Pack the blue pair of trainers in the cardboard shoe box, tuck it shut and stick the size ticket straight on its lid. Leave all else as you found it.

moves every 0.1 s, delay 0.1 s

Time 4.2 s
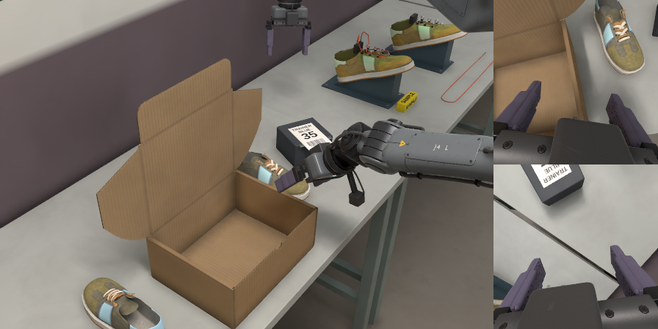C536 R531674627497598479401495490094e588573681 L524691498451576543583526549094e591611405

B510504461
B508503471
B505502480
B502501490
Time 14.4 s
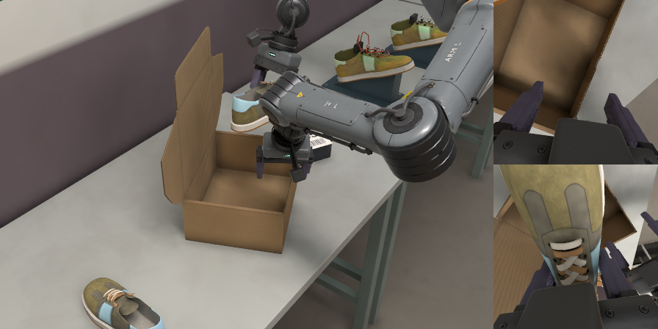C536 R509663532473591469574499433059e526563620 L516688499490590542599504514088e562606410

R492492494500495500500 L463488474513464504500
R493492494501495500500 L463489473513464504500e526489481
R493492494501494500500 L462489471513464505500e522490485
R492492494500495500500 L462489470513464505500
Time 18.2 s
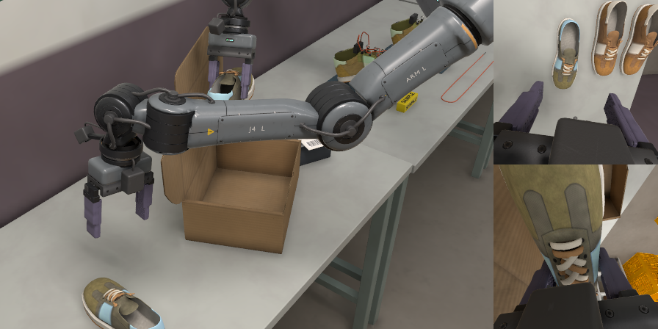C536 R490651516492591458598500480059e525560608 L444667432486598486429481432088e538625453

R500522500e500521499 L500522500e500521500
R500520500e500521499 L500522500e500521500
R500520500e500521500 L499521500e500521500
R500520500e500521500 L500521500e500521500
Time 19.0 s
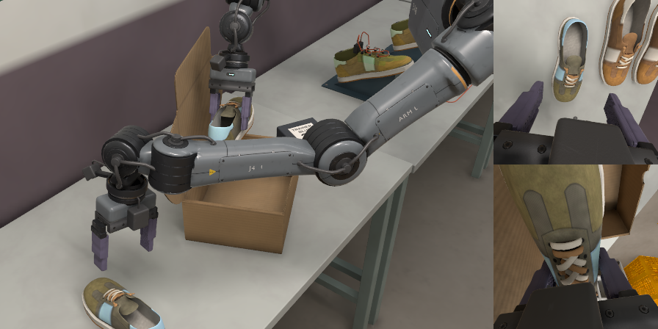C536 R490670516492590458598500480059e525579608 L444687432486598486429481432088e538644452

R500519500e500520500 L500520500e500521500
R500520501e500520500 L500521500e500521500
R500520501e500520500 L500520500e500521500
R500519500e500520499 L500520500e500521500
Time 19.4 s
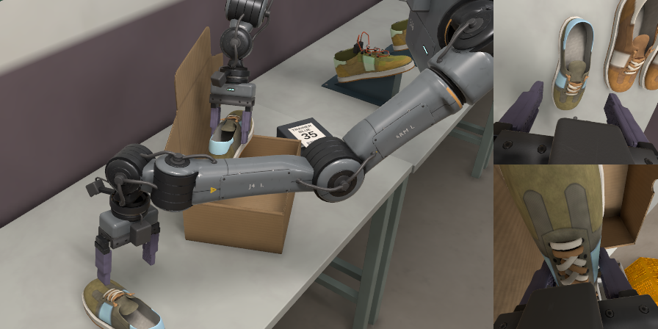C536 R490680516492591458598500480059e525588608 L444696432486598486429481432088e538653452

R499517500e500519500 L499517500e500520500
R499512500e501515500 L499512500e499518501
R500505500e501508500 L500506500e499510500
R500501500
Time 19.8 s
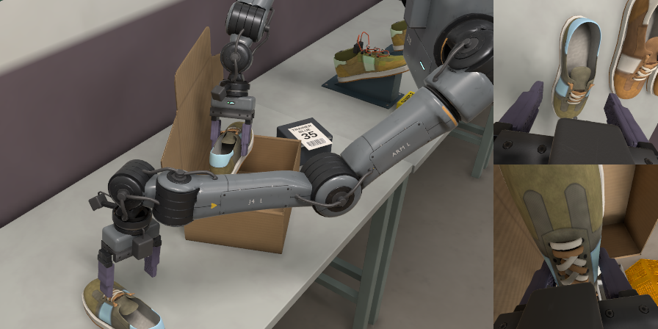C536 R490687516492591458598500480059e525595608 L444703432486598486429481432088e538660453

hold
hold
hold
R500501500 L500502500
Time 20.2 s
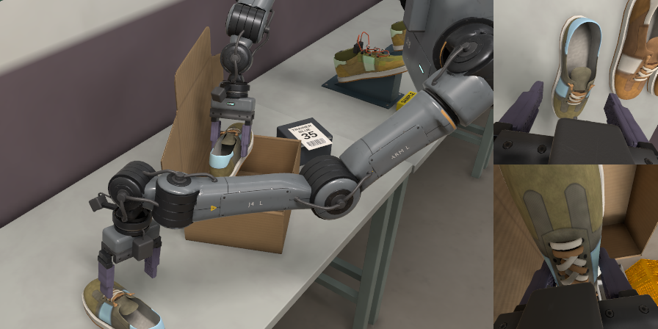C536 R490686516492591458598500480059e525595608 L444703432486598486429481432088e538660453

R498509501 L499505500
R496520501501500500500 L498510499501499500500
R496535502 L498517498501498500500
R496548502 L498523496500497500500
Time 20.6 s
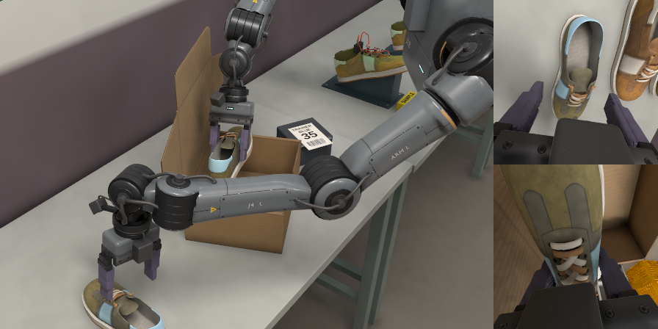C536 R489693516492591459598500480059e524600607 L443706432487598487430481431088e538660452

R498554502 L498526497
R500553501 L496525497
R499543500500500501500 L496524497
R500529500 L497523496
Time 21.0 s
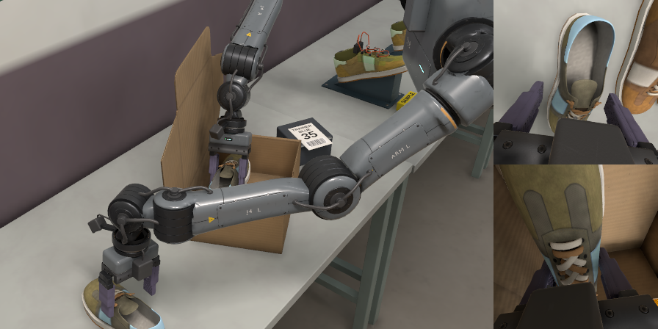C536 R488716517492591459598500480059e523615603 L442717431487598487431481430088e537658451

R500516501 L497517497
R500507501 L498511498
hold
hold
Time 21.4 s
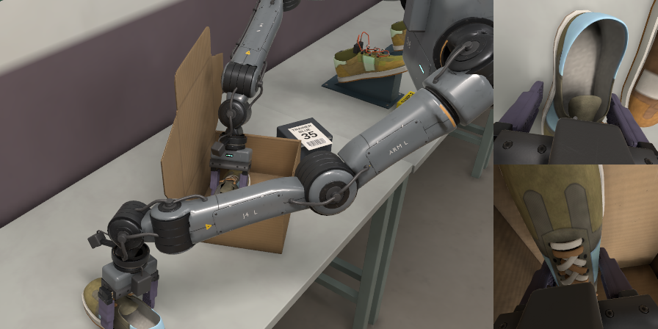C536 R488722517491591459598501480059e523618602 L441724429487598487431481430088e535656451

L500500500
hold
R499500500500500500516 L500500500500500500460
L500500500500500501460
R500500500 L500500500500500500460
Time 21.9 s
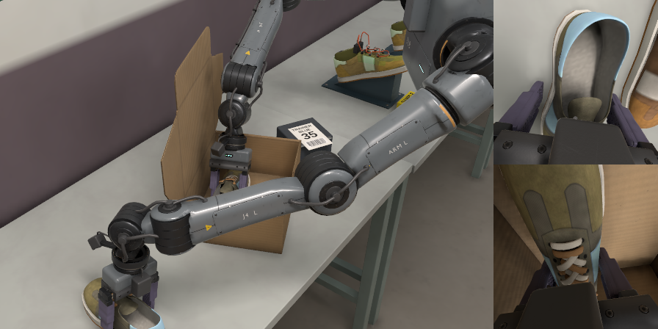C536 R488722517491591459598500480059e523618602 L441724429487598487431481430088e536657451

L500500500500500500500
hold
L500500501500500500460
L501501501500500500490
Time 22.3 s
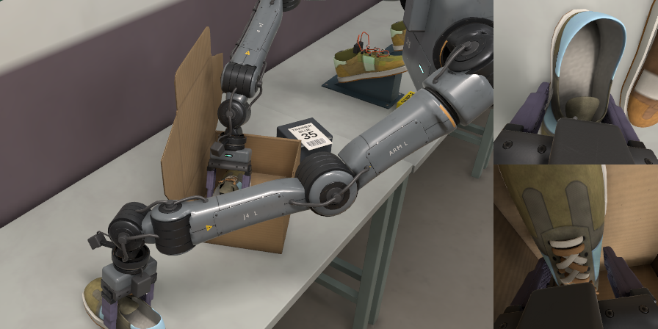C536 R488722517491591459598501480075e523618602 L441724429486598487431481430069e536656451

L500501501500500500490
R500499500 L500501500500500500490
R500491500 L500498500500500500490
R500480500 L500494500500500500490
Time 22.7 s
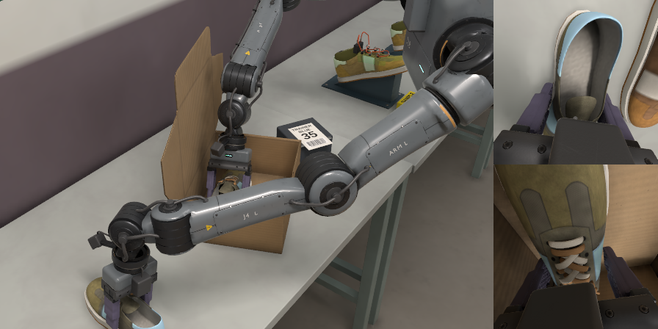C536 R488722517491591459598500480075e523617602 L441724429486598487431481430063e536657451

R499464501 L499488501500500500490
R501452500e501465509 L499484500
R508450501500501499500 L499481500e504504501
R516457502500502498500 L500480499500501501500e503507501
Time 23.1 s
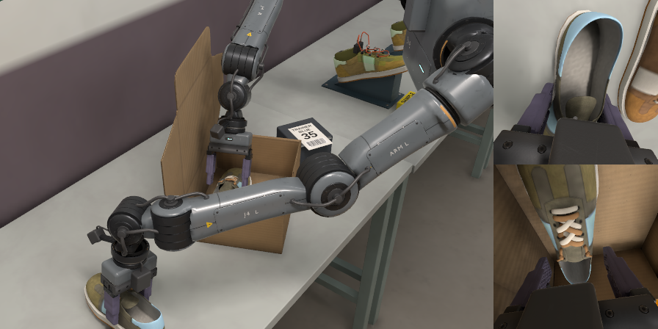C536 R488704517491591459598501480075e523604607 L441718430487598487431481430062e537657451

R519472506499502497500 L501483500
R515485508498503497500 L500485500500500500500
R508494505 L499491500
hold
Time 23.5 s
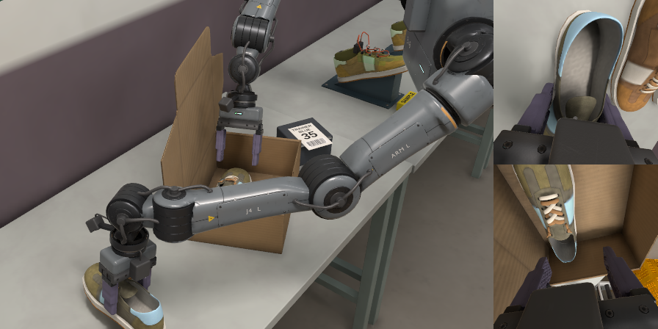C536 R496694520492590457597497476075e525599613 L441712430486598487431481430061e537658451

hold
hold
hold
hold
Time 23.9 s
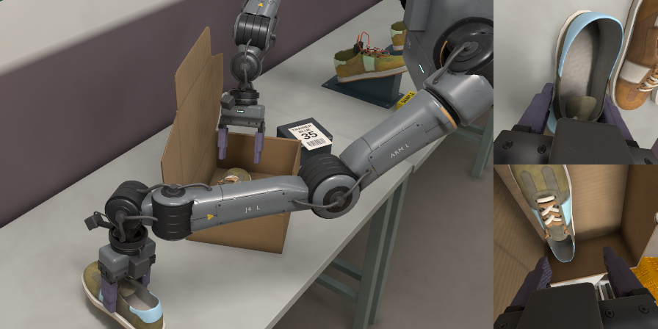C536 R496693520493590457597496476075e525599613 L441712430486598487431481430061e537658451

R500499500 L499498500
R500496500e500495500 L499495500e499495500
R500491500e500490499 L500490500e500490500
R500486500e500485499 L499485500e500485500
R500482500e500482500 L499481500e500482500
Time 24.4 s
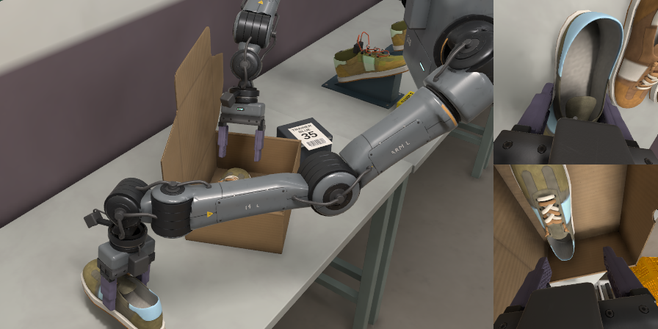C536 R496690520493590457597496476075e525595613 L441708430486598487431481430061e537654451

R500478500e500479500 L500477500e500480500
R499474500e500476500 L500473500e500479501
R499474500e500476500 L500474500e500478501
R500477500e500478500 L500477500e500478500
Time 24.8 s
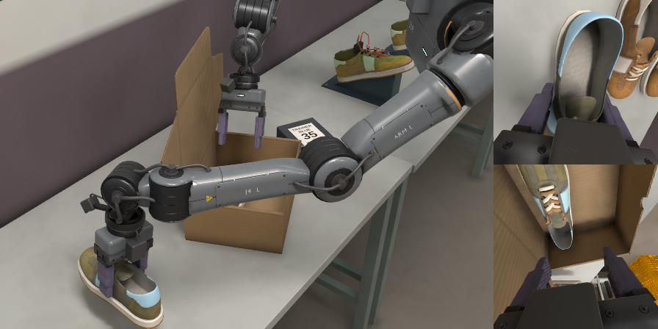C536 R496680520493590457597496476075e525585613 L441698430486598487431481430061e537645451

R500478500e500478500 L500477500e500478500
R500478499e500478499 L500478500e500478500
R499478499e500478499 L499478500e499478500
R500479500e500479500 L499478500e499479500
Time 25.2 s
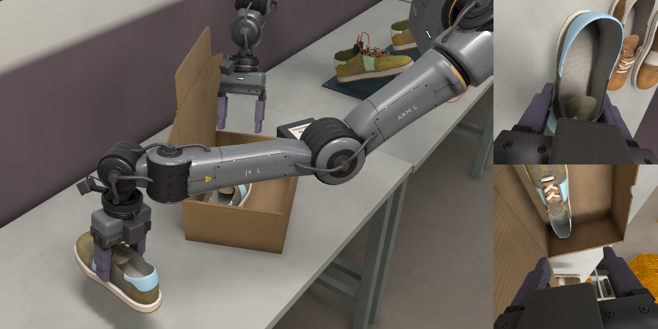C536 R496670520493590457597496476075e525575613 L441688430486598487431481430061e537635451

R500480500e500480500 L500479500e500480500
R500480500e500480500 L500479500e500480501
R500479500e500479500 L500478500e500479501
R500478500e500479500 L499477500e500478500
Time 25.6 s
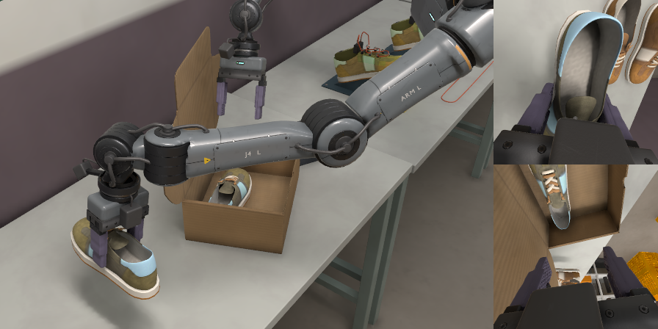C536 R496661520493590457597496476075e525566613 L441679430486598487431481430061e537626451

R499478500e500479500 L499478500e500479500
R500479500e500480500 L500479500e500480500
R500480500e500480500 L500479500e500480500
R500481500e500480499 L500480500e500480500
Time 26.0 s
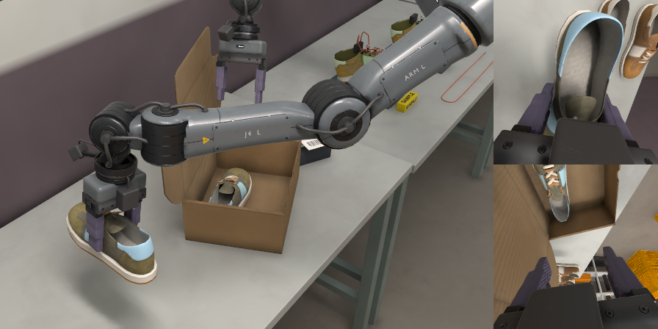C536 R496651520493590458597496476075e525557614 L441670430486598487431481430061e537616451

R500480500e500480499 L500479500e500480500
R500480500e500480500 L500479500e500480500
R500480500e500480500 L500479499e500480500
R499480500e500480499 L500480499e500480500
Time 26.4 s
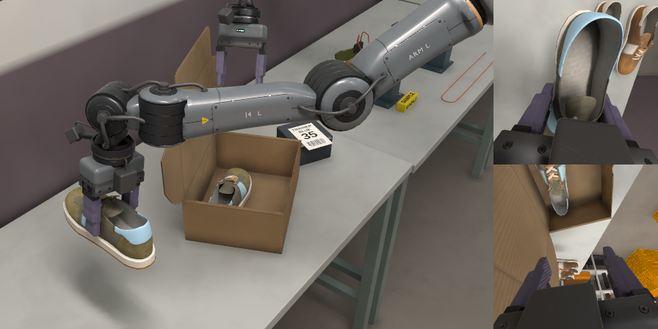C536 R496643520493590457597496476075e525548613 L441661430486598487431481430061e537608451

R499481500e500481499 L499481500e500479500
R500484500e499482499 L499483500e500479500
R500489500e499486499 L500487500e500483500
R500494500 L500493500e500491500
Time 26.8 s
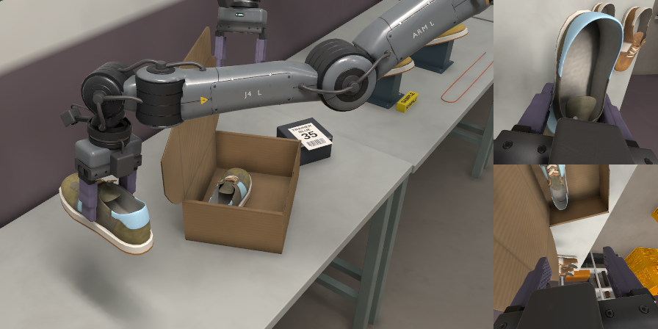C536 R496635520493590457597496476075e525540613 L441653430486598487431481430061e537599451

hold
hold
hold
hold
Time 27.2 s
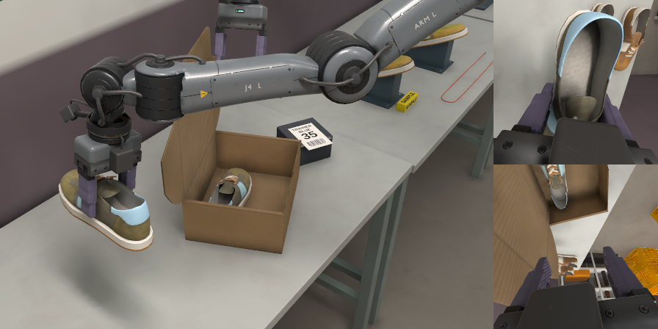C536 R496634520493590457597496476075e525539613 L441652430486598487431481430061e537598451

hold
R501500502500501499500 L500500499495504502500
R501501505499503499500 L500501498488508504500
R502503510499504498500 L501503497481514506500
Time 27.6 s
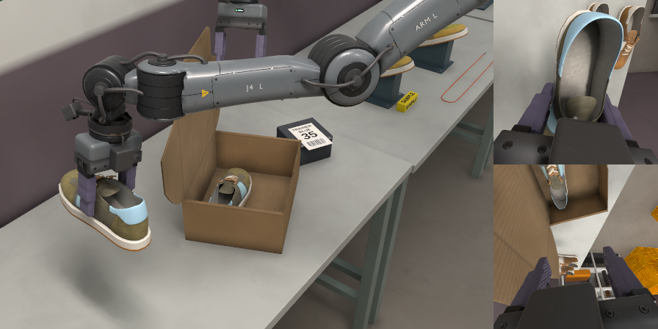C536 R496634521493590457596495474075e525540614 L441652429483596479428473436061e539601450

R502504513499505497500 L501503498475520508500
R502505515498506496500 L503504499473524509500
R503506515498506496500 L506504501474525509500
R503506515498506496500 L509504502476526508500
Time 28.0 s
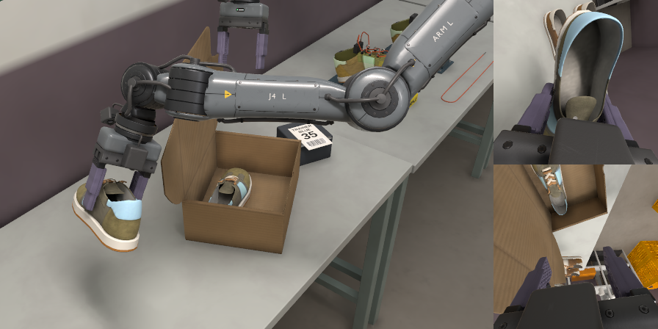C536 R497637527494589456593490466075e526542621 L442654429459579453419446480061e552608436

R502506516498506496500 L511505503479527507500
R503506517499507496500 L515509505481529505500e523475453
R503506518499507496500 L520513507482531502500
R503507519498507495500 L524517509484533499500
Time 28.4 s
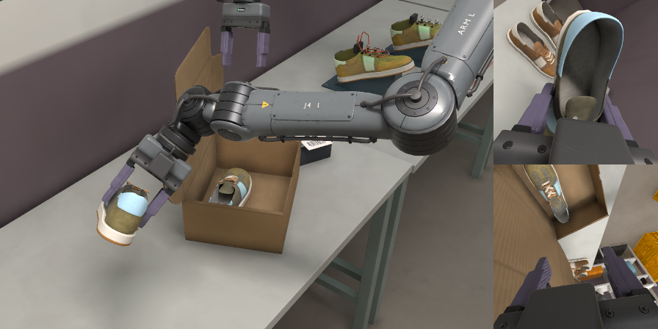C536 R498639535494589454589483457075e529545629 L449658431433560456426441533061e563598416

R504508520497508495500 L527520513486535496500
R504508521498508495500 L530522518489535492500
R503507521498508495500 L533522523492535489500e515480480
R503507520498509495500 L534521526494535485500e510480484
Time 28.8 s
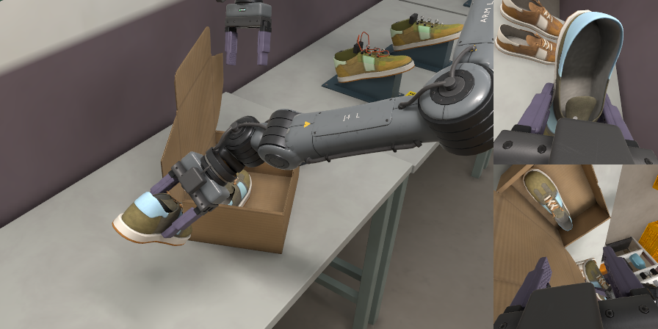C536 R500643544496587452581475447075e533549638 L463668439424563486451458576061e572589405

R504508520498509495500 L535520527495534482500e505483489
R504507520497508495500 L536518528496532480500e499487495
R504507520497508495500 L537517529497531479500e492491500
R504507520498508495500 L536515529496531478500
